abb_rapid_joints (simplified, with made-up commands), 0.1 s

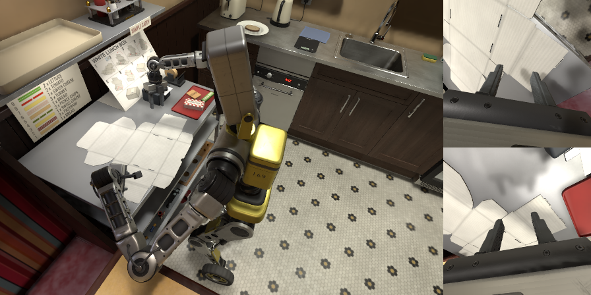R joints 100 45 -110 70 -63 80 -131, 523 -269 87, -9 26 -96, -48 -86 -19, 50. L joints 37 52 -29 114 83 -88 61, 426 190 81, 15 -48 -86, -26 82 -51, 50. Torso joints 400. Base. Camera -33 612 938, 14 -64 -75, -95 -30 9
T_ROB_R: MoveAbsJ [100.4,44.8,-109.6,70.3,-62.8,80.1,-131.1], v10, fine, tool0;
T_ROB_R: g_MoveTo 49.7;
T_ROB_L: MoveAbsJ [37.4,51.6,-29.5,113.7,82.6,-87.6,60.8], v10, fine, tool0;
T_ROB_L: g_MoveTo 50.3;
Set_torso [400.5];
Set_base [0.0,0.0,0.0];

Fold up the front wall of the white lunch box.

T_ROB_R: MoveAbsJ [100.1,46.7,-107.5,68.2,-57.2,81.0,-122.7], v100, fine, tool0;
T_ROB_L: MoveAbsJ [20.0,59.6,-17.2,121.8,92.6,-73.3,61.4], v800, fine, tool0;
Set_base [0.0,-0.1,0.0];
